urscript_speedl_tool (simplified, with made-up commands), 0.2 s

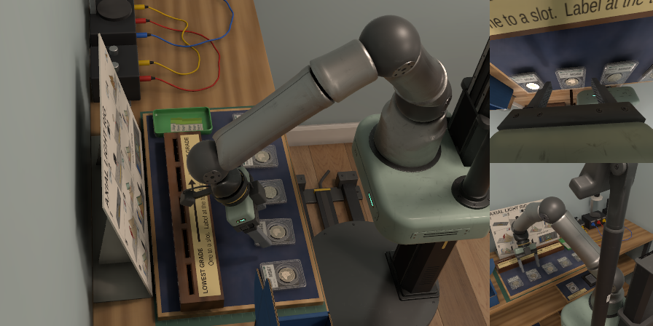R 115 1160 822, 49 87 5, -10 0 99, 78. Camera 2043, 5 76 64, 100 -7 0

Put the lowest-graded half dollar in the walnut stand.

speedl(in_tool([0.034, 0.004, 0.056, 0.00, 0.00, 0.00]), a=5)
rq_move(74)
